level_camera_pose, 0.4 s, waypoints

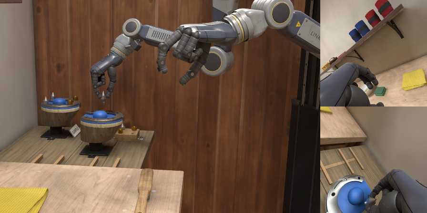R -183 310 1475, 0 100 0, -93 0 -36, 4, tips 15 33 124, 16 60 125, 7 45 63, -10 43 56, -22 42 51. L 31 141 898, -48 87 -13, 82 50 29, 36, tips 15 -21 125, 24 -72 125, 6 -72 125, -10 -40 66, -21 -39 59. Base. Camera 501, 0 23 97, 100 -2 0
R454577619500600500407500464004t500500500i500500500m500500500r500500500l500500500 L508535475452587487582550529036t500500500i500500500m500500500r500500500l500500500 B500500500

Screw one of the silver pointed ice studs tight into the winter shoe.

R444578606500600500421500439000t502518494i503483494m500499500r500499500 Lr500500499
